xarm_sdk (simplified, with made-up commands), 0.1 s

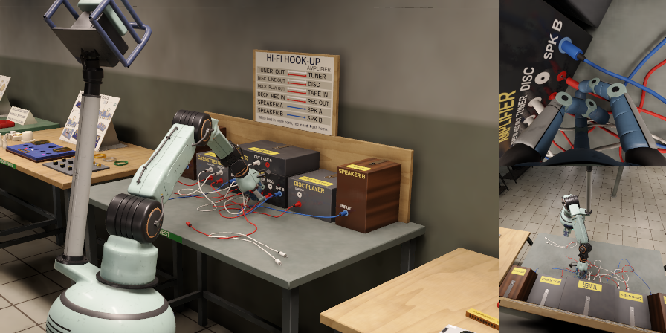R 693 273 35, 63 -5 -77, -77 4 -64, 13, tips 0 28 102, 5 -1 141, -10 2 143. Base. Camera -931 -1426 745, 66 72 -24, 74 -68 0
arm.set_servo_cartesian([692.6, 273.1, 34.8, -140.5, -0.6, -93.4])
arm.set_gripper_position(80)
arm.move_thumb(0.0, 28.2, 102.4)
arm.move_index(5.4, -1.5, 140.7)
arm.move_middle(-10.1, 1.8, 143.1)
base.move(0.0, 0.0, 0.0)

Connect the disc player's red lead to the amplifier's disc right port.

arm.set_servo_cartesian([695.3, 276.0, 32.8, -140.4, -0.6, -93.4])
arm.set_gripper_position(62)
arm.move_thumb(0.0, 28.1, 101.9)
arm.move_index(-8.8, -3.3, 131.2)
arm.move_middle(1.6, 1.3, 138.2)
base.move(-0.1, 0.0, 0.0)
